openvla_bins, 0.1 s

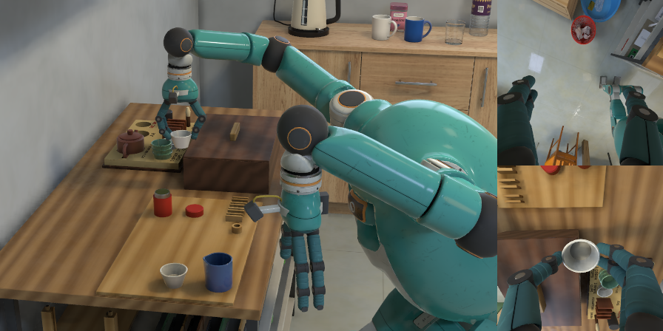R -170 -82 2029, 0 92 39, -99 -4 9, 46, tips 0 -32 145, 12 31 146, -12 31 147. L 75 165 1220, 0 92 40, -21 -39 90, 126, tips 0 75 145, 12 -74 147, -12 -74 147. Base. Camera 876, 0 -92 -39

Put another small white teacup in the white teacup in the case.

123 119 148 128 128 128 63 128 128 128 128 128 128 128 128 128 128 128 128 128 128 128 255 128 128 128 128 128 128 128 128 128 128 128 128
